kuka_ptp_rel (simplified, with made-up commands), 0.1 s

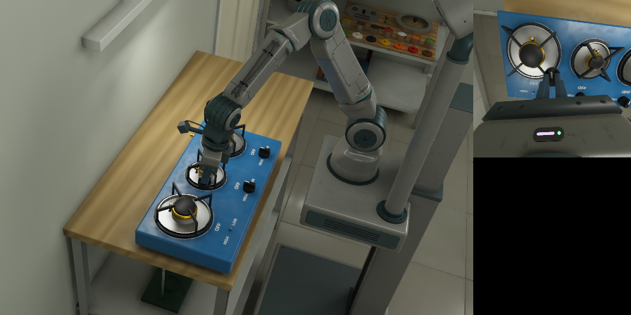R joints -4 30 52 104 -34 56 60, 436 333 180, 11 2 -99, 18 -98 0, 11. Torso joints 537. Base. Camera 143 1412 1246, 15 -74 -66, -95 -29 11

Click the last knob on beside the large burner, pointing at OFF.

PTP_REL {A1 -3.45, A2 -0.34, A3 -0.87, A4 0.99, A5 0.34, A6 -0.62, A7 5.34}
GRIP(0.0)
